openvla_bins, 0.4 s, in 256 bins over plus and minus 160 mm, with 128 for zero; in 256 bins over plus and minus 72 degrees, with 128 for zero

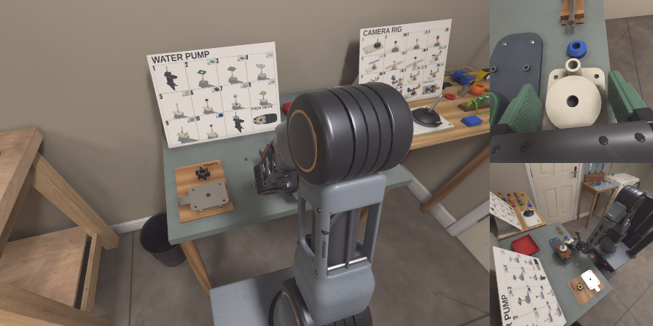R 209 55 692, 80 9 60, 39 69 -62, 84. Base. Head -14 49. Camera 590, 0 -66 -75

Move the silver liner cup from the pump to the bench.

97 105 95 128 128 128 196 128 128 128 128 128
